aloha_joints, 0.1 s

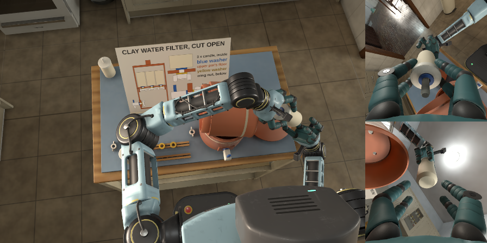R joints -17 1 22 95 150 -93 -114, 357 -252 1096, 33 52 79, -56 -57 61, 58, tips 19 -37 131, 19 37 131, -19 37 131, -19 -37 131. L joints 74 9 -64 103 84 -72 36, 365 -174 1181, -7 -69 -72, -65 58 -49, 31, tips 19 23 130, 19 -24 131, -19 -25 131, -19 24 131. Torso joints 790. Base. Camera 116 150 1941, 32 -3 -95, -11 -99 0
[1.285, 0.155, -1.114, 1.790, 1.471, -1.261, 0.637, 0.28, 0.019, 0.023, 0.130, 0.019, -0.024, 0.131, -0.019, -0.025, 0.131, -0.019, 0.024, 0.131, -0.301, 0.018, 0.386, 1.650, 2.620, -1.624, -1.998, 0.52, 0.019, -0.037, 0.131, 0.019, 0.037, 0.131, -0.019, 0.037, 0.131, -0.019, -0.037, 0.131, 0.790, 0.000, 0.000, 0.000]

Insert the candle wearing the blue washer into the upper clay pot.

[1.284, 0.157, -1.113, 1.792, 1.470, -1.259, 0.638, 0.15, 0.019, 0.001, 0.121, 0.019, 0.010, 0.114, -0.019, 0.010, 0.114, -0.019, -0.010, 0.113, -0.302, 0.016, 0.384, 1.655, 2.619, -1.620, -1.997, 0.53, 0.019, -0.037, 0.131, 0.019, 0.037, 0.131, -0.019, 0.037, 0.131, -0.019, -0.037, 0.131, 0.790, 0.000, 0.000, 0.000]
